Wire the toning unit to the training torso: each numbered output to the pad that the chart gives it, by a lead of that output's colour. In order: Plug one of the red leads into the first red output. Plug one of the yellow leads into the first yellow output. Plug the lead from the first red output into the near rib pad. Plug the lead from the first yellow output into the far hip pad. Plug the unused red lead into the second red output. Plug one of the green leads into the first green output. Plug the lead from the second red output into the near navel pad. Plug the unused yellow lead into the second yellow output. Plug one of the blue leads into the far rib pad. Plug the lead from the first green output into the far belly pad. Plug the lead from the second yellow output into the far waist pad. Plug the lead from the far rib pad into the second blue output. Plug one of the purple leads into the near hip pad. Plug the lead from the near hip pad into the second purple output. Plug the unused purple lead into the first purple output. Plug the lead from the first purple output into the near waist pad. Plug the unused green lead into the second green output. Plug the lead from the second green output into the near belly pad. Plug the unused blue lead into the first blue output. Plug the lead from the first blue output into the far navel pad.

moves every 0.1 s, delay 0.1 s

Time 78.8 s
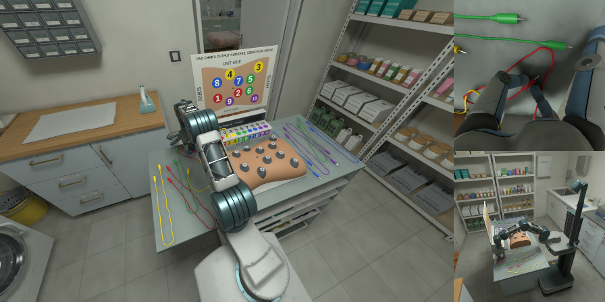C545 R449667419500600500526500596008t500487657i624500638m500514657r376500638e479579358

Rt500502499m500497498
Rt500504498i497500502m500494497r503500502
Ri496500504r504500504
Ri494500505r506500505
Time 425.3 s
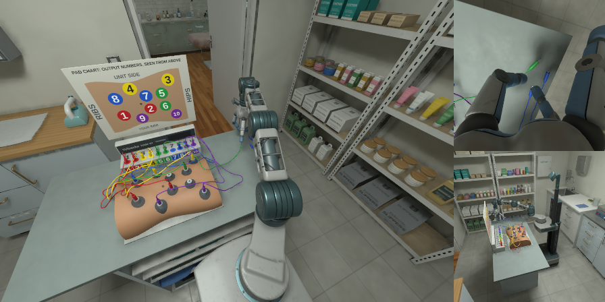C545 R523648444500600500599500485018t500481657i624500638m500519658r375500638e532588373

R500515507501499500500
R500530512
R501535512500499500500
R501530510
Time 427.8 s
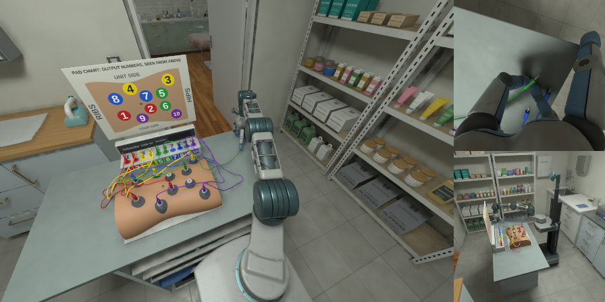C545 R523666449500600501599500487006t500488658i615500646m500513657r384500645e530598377

R500493500
R500484500501500500500e501496499
R502477497501501500500
R512482484499508500500
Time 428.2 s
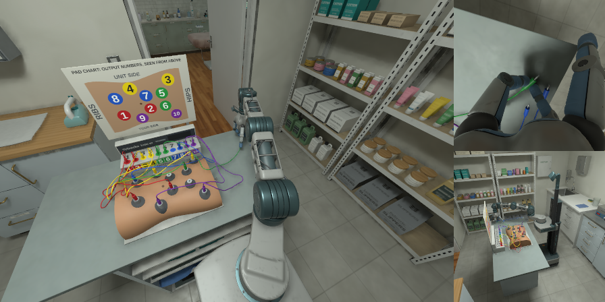C545 R524660449500600501599500486006t500488658i613500647m500513657r389500648e531596376

R522491469497515500500
R529498460497520501500
R529500459498521501500e532468469
R528502459498521501500e530473468
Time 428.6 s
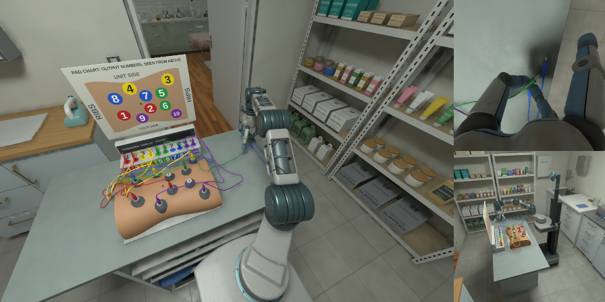C545 R534658434499600498592500461006t500488658i613500647m500513657r389500648e543581364

R529502458498521502500e529475469
R530502458497521502500
R529502458497521502500
R529502459498521502500
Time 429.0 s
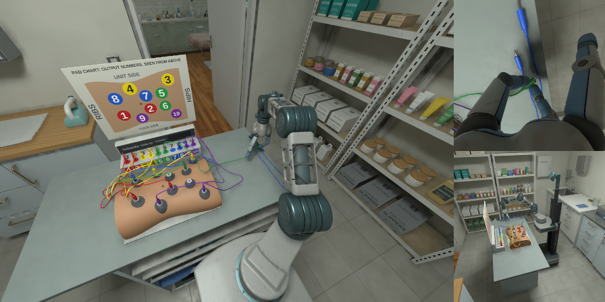C545 R547659416496600496575500434006t500488658i613500647m500513657r389500648e554570350

R530502459498521502500
R530502458498521502500
R528503460498520502500
R525505464498518501500e518492473
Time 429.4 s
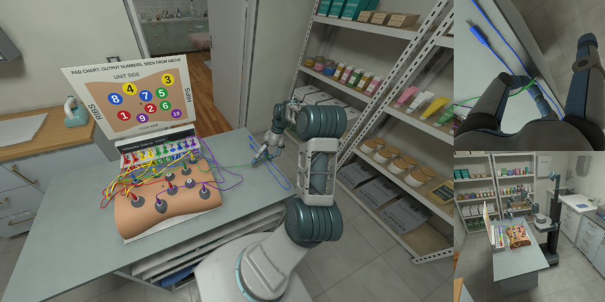C545 R559660398492600497551501414006t500488658i613500647m500513657r389500648e563562337

R521509472498514501500
R517512486499508501500
R513513499
R510510504
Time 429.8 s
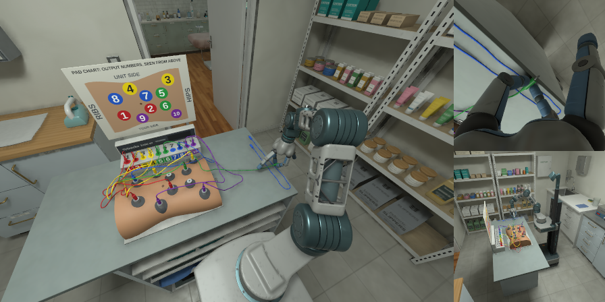C545 R567665391491600496538500408006t500488658i613500647m500513657r389500648e568562333

R507505503
R505502502
R504502502
R503503501
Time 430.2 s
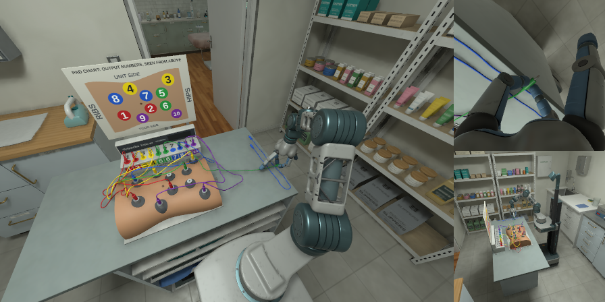C545 R569666392491599496539500408006t500488658i613500647m500513657r389500648e569564334

R501503500
R500504500
R499504500
R499505500
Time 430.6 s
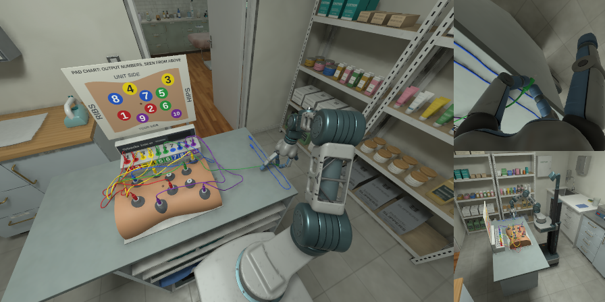C545 R570668393491600496539500408005t500488658i613500647m500513657r389500648e569564335

R499506500
R498506500
R497505499
R494502497
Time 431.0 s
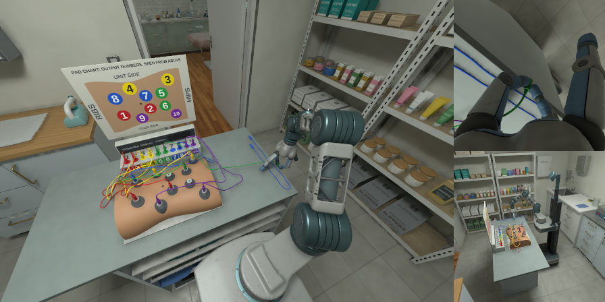C545 R570670393491600496538500408006t500488658i613500647m500513657r389500648e569565335

R492501496
R492500497
R493500498
hold
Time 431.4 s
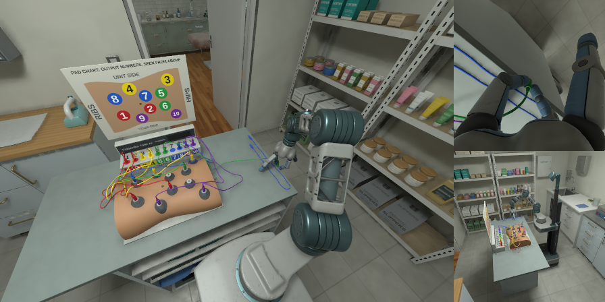C545 R569670392491600497538500407007t500487658i613500647m500513657r389500648e568564335

R493500498
hold
hold
hold
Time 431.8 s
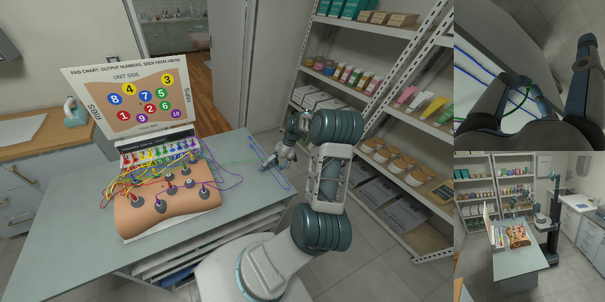C545 R569670392491600497538500407007t500487658i613500647m500513657r389500648e568564335

hold
hold
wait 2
Rt500509495i499500501m500488495r499500500
R495500499t500516490i498500501m500479488r502500502
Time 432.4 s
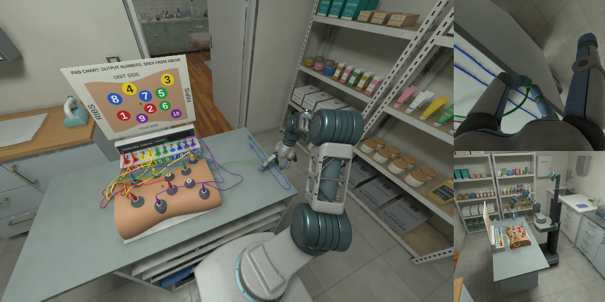C545 R569670392491600497538500407007t500487658i613500647m500514658r389500648e568564335

R501496501t500521486i496500502m500471481r505500503
R506489503t500520487i496500503r507500505
R504475504500499500500i493500504m500470480r507500504
R496463503501497499500t500513493i493500504m500477486r508500504
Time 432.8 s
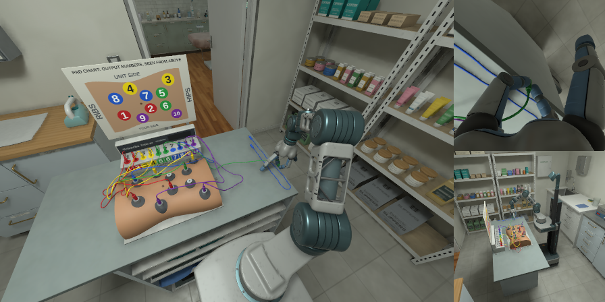C545 R571667393491600496539500408004t500490656i609500650m500513658r393500651e569563334

R477456503502492497500t500508496i496500503m500485492r505500503
R461453503502486495500t500510495i495500503m500482490r505500502
R452453504502482495500t500512493i497500501m500479488r504500502
R450456504502479495500t500514492i501500499m500476486e477491488
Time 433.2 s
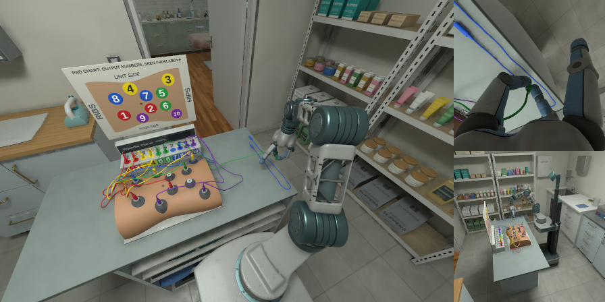C545 R560648394496600498552500415005t500489657i603500654m500513658r401500655e560556327

R452465503502472497500t500516490i499500500m500474483
R455474502501465499500t500518489i497500501m500471481
R458480504500462500500t500519489m500470480
R460482504500462500500t500518489i496500502
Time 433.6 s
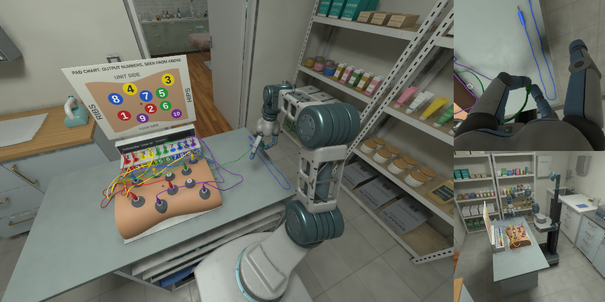C545 R540634396500600501584500446004t500489656i600500655m500513658r403500656e552555326

R461483503500462500500
R461483502500462500500
R461484501499462500500
R462485499499462500500
